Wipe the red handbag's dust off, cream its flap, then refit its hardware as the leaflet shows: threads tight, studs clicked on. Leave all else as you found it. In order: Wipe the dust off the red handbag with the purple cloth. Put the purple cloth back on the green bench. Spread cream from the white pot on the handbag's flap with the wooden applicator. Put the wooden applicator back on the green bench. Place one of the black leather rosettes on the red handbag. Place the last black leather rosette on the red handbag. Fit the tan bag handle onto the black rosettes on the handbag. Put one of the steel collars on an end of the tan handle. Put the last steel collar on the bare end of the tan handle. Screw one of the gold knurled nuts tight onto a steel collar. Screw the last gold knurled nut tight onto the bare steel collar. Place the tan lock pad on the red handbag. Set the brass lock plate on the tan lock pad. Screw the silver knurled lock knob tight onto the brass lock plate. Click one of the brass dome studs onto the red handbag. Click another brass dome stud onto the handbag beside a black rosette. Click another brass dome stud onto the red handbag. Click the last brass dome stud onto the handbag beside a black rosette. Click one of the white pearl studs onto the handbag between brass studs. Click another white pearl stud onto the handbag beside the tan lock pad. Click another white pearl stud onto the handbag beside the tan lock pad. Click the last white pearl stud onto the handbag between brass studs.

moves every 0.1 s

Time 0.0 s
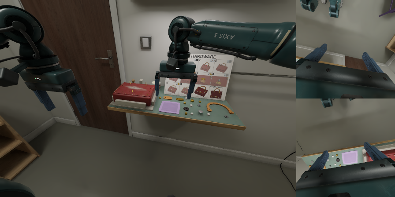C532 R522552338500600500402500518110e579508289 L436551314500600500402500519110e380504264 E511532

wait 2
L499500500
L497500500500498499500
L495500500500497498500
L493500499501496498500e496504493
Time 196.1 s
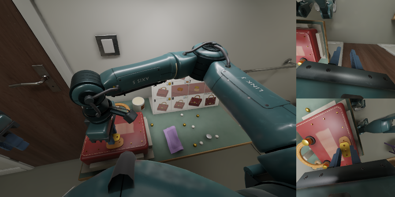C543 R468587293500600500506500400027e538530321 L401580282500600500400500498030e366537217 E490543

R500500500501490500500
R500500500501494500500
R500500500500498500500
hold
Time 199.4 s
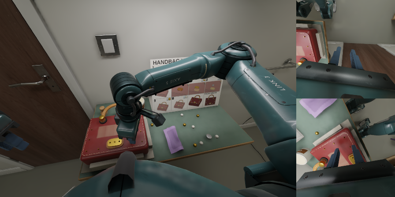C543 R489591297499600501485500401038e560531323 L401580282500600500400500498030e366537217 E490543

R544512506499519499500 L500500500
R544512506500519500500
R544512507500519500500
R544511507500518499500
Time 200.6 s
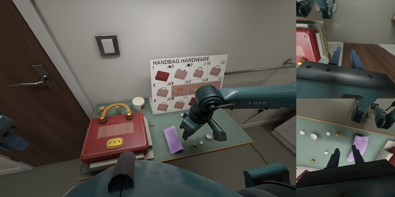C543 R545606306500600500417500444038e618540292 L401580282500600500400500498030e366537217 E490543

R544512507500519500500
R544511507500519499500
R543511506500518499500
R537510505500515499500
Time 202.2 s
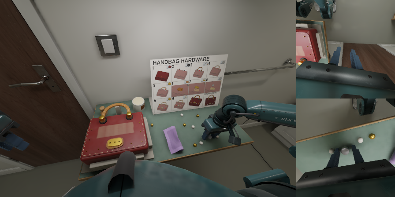C543 R571619311500600500402500481038e630542269 L401580282500600500400500498030e366537217 E490543

hold
R500500500500499500462
hold
hold
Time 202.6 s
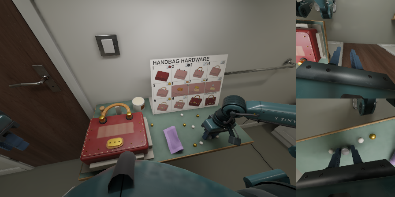C543 R571619311500600500402500480027e630542269 L401580282500600500400500498030e366537217 E490543

hold
hold
hold
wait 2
R494485500
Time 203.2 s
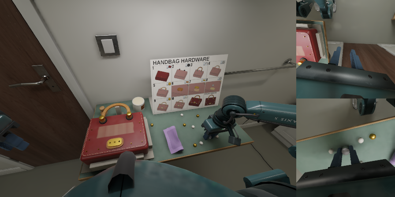C543 R571618311500600499402500480023e630542269 L401580282500600500400500498030e366537217 E490543

R488472499
R480471498501494500500
R473478496500487500500
R467483495500483500500e489496531
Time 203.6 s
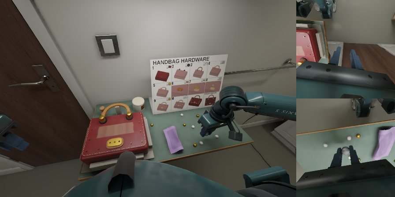C543 R561607309500600500405500468023e628541273 L401580282500600500400500498030e365537217 E490543

R464487494500481500500e484495537
R461489494500481500500e479494539
R458490494499481500500e474495544
R456490494500481501500e470493543
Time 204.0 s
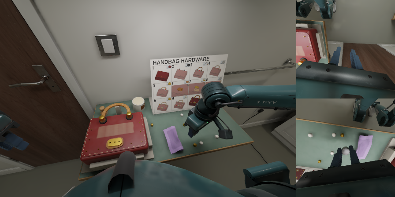C543 R545603306501600500418501443023e619538290 L401580282500600500400500498030e366538218 E490543

R456491493500480501500
R456491493500480501500
R456490494500481500500
R456490494500481500500
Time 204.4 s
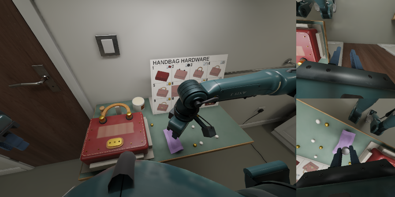C543 R528599304500600500435501424023e603536307 L401580282500600500400500498030e366537217 E490543

R457490493500481501500
R457490493500480501500e454490524
R457490494500480501500e453492521
R456490493500481500500e451492518
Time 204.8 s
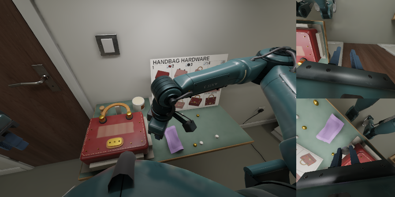C543 R508594300500600500462500407023e583533318 L401580282500600500400500498030e366538218 E490543

R457490493500481500500
R457490493500481500500
R457490494500481501500
R456490494500480501500
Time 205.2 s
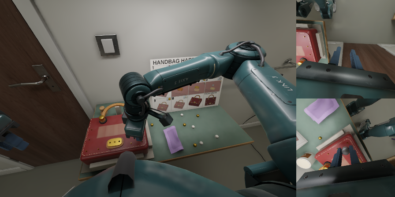C543 R492590297500600500486500401023e563530323 L401580282500600500400500498030e366537218 E490543

R456490494500480501500
R457490493500481500500
R460491493500482500500
R467492495500485501500
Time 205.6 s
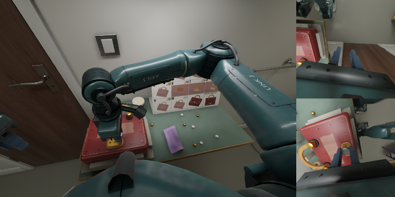C543 R474586294500600500514500401023e544529322 L401580282500600500400500498030e366537218 E490543

R477495497500490501500
R488498499500495500500
R496499499
hold
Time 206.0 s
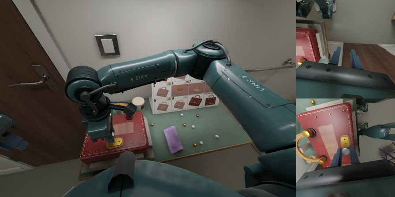C543 R468585293500600500524500403023e538529321 L401580282500600500400500498030e366537218 E490543

hold
hold
hold
R500510501
R500519501
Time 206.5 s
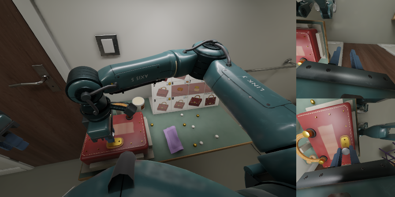C543 R468586293500600500523500403023e538530321 L401580282500600500400500498030e366537218 E490543

R500519500
R499514500
R500512500
R500510500
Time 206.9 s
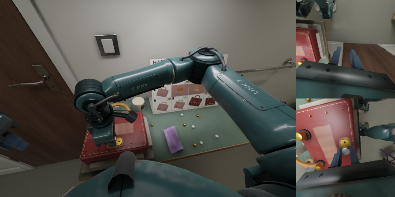C543 R467593293500600500523500403023e538533321 L401580282500600500400500498030e366537218 E490543

hold
R500507500500500500500
hold
hold
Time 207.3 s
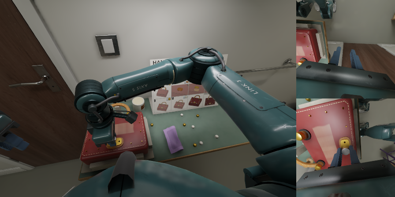C543 R467593294500600500524500403023e537533321 L401580282500600500400500498030e365537218 E490543

R501495500
R501485500
R500478500
R500480500
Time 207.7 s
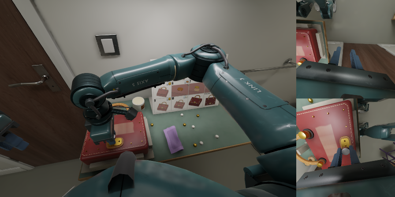C543 R468588293500600500523500403023e538531321 L401580282500600500400500498030e366537217 E490543

R500488500
R500495501
hold
hold
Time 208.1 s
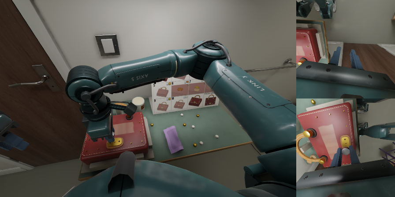C543 R468585294500600500523500403023e538529321 L401580282500600500400500498030e366537218 E490543

R500510499
R501519499
R501520499
R500514500e499503500
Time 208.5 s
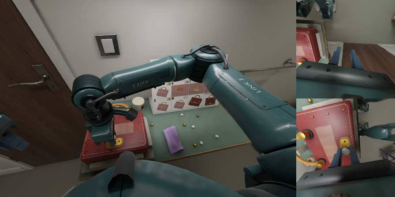C543 R468591293500600500523500403023e538532321 L401580282500600500400500498030e366537217 E490543

R500511500
R500509500
R500506500
R500502500
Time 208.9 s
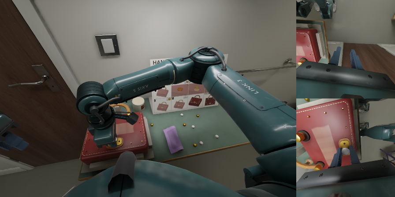C543 R468594293500600500523500403023e538533321 L401580282500600500400500498030e365537218 E490543

hold
hold
R500501500500523500500
R499501500500546500500
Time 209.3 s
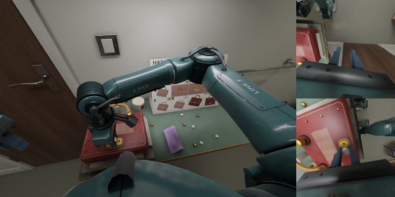C543 R468594293500600500512500401023e538533321 L401580282500600500400500498030e365537218 E490543

R499501500500557500500
R499501499500555500500
R499501499500543500500
R499501499500529500500
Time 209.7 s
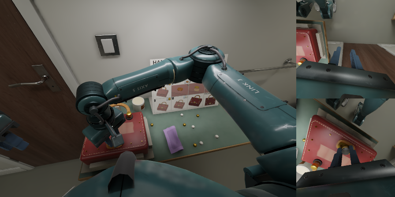C543 R468594293500600500439500421023e537532321 L401580282500600500400500498030e365537217 E490543

R499501499500521500500
R499501499500520500500
R499501499500520500500
R499501499500522500500
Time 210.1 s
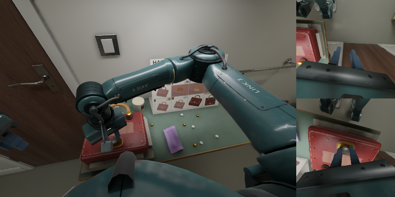C543 R468594293500600500419500441023e537532321 L401580282500600500400500498030e365537217 E490543

R498501499500534500500
R498501499500546500500e498495499
R498501500500540500500
R498501500500528500500
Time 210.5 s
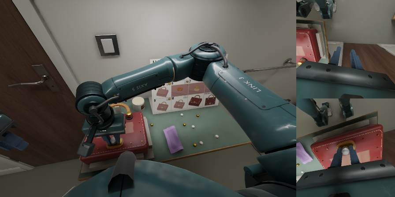C543 R468594293500600500400500491023e537530321 L401580282500600500400500498030e365537218 E490543

R498501500500522500500
R498501500500520500500
R498501500500519500500
R498501500500522500500
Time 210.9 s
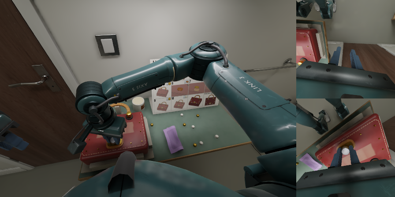C543 R468594293500600500401500516023e537530321 L401580282500600500400500498030e365537218 E490543

R498501500500535500500
R498501500500549500500
R497501500500556500500
R497501501500558500500
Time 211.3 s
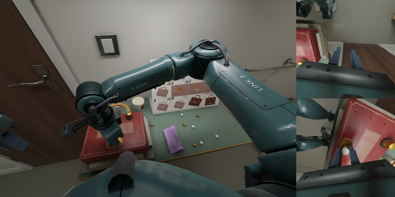C543 R468594293501600500430500571023e537529320 L401580282500600500400500498030e365537218 E490543

R497501501500557500500e497492498
R498501501500558500500
R498501501500558501500
R498501501500558501500
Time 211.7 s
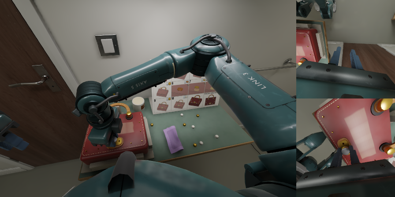C543 R468594293501600500515500599023e537526320 L401580282500600500400500498030e365537218 E490543

R498501501501558500500
R498501501501556500500
R498500501500543501500
R498500501501529501500
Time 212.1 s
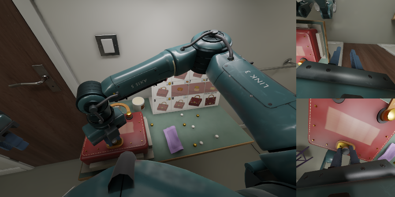C543 R468594293500600499574500567023e537523320 L401580282500600500400500498030e365537218 E490543

R498500501501521500500
R499500501500519500500
R499500501500520500500
R499500501501522500500
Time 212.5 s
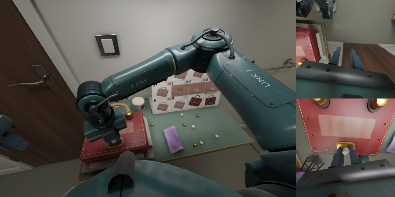C543 R468594293500600499590500543023e537523319 L401580282500600500400500498030e365537218 E490543

R499500501501535500500e499491498
R499500501501549500500
R499500501500556500500
R499500501500558500500
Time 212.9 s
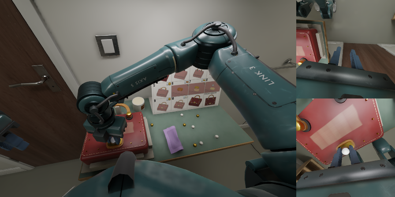C543 R468595293500600499597500476023e536519318 L401580282500600500400500498030e365537218 E490543

R500500501501558500500
R500500500501554500500
R500500500500535500500
R500500500500513500500
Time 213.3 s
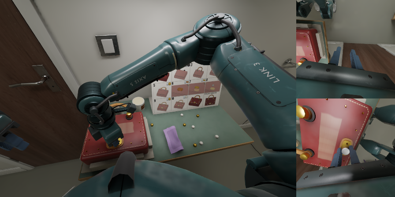C543 R468595293500600500565500424023e536516317 L401580282500600500400500498030e366537218 E490543

hold
hold
R499500500500477500510
R498500500500454500509
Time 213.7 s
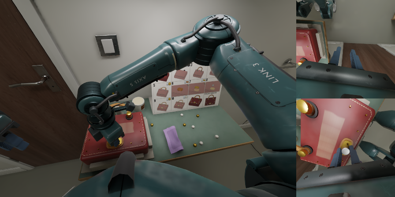C543 R468595293500600500580500440029e536516317 L401580282500600500400500498030e366537218 E490543

R499500500500443500500
R500500501500443500500
R500500500500443500500
R500500500500443500500
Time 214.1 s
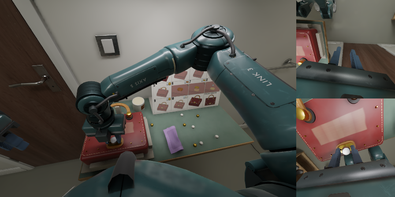C543 R467595293500600500598500518032e536521319 L401580282500600500400500498030e366537217 E490543

R500501500500443500500
R500500500500442500500
R500500500500443500500
R500500500500443500500
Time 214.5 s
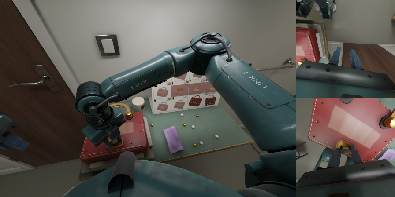C543 R468595293500600500553500585032e537525320 L401580282500600500400500498030e366537217 E490543

R500500500500443500500e501504501
R500500500500443500500
R500500500500443500500
R500501500500442500500
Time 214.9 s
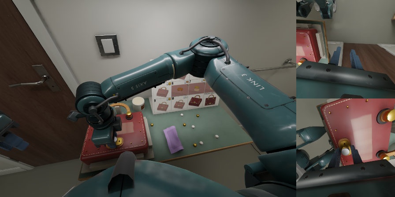C543 R468594294500600500474500596032e537527320 L401580282500600500400500498030e366537218 E490543

R500500500500442500500
R500500500499443500500
R500500500500443500500
R500500500500443500500
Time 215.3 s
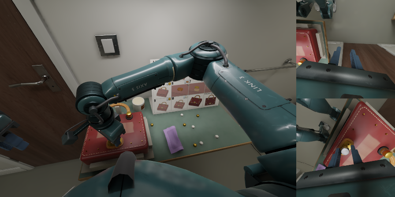C543 R467594293500600500411500545032e537529320 L401580282500600500400500498030e366537217 E490543

R500500499500443500500
R500500500500443500500
R500500500500443500500
R500500500500443500500
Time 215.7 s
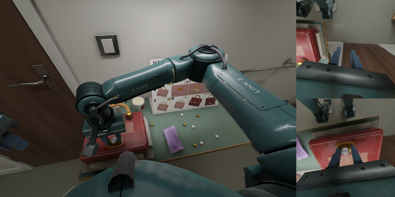C543 R467594293500600500407500464032e537531321 L401580282500600500400500498030e366537218 E490543

R500501500500443500500
R500500500500443500500
R500500500500443500500
R500500500500442500500
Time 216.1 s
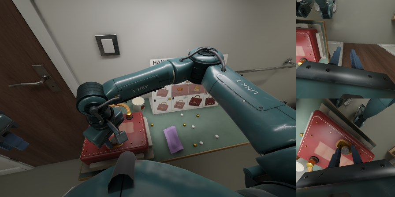C543 R467594293499600500453500412032e538533321 L401580282500600500400500498030e366537218 E490543

R500500500500442500500
R500500500500447500500
R500500500500466500500
R500500500500487500500
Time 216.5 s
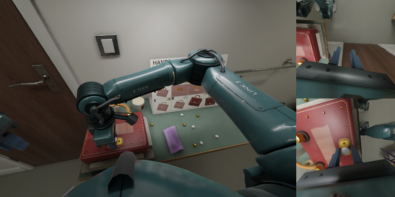C543 R467594293499600500523500403032e538534321 L401580282500600500400500498030e366537217 E490543

hold
hold
R500500500500523499468e498494499
R500500500500546499500
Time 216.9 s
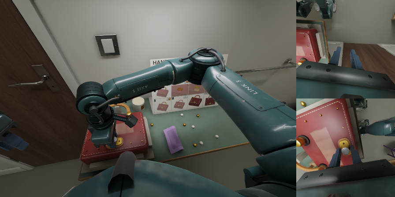C543 R467594293500600500502500400025e538533321 L401580282500600500400500498030e366537217 E490543

R500500500500557500500
R500500500500557500500
R500500500500557500500
R500500499500557500500
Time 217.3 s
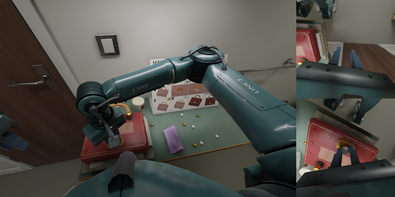C543 R468594294500600500428500431023e537532321 L401580282500600500400500498030e366537217 E490543

R500500499500557500500
R500500499500557500500
R499500499500557500500
R499500499500555500500
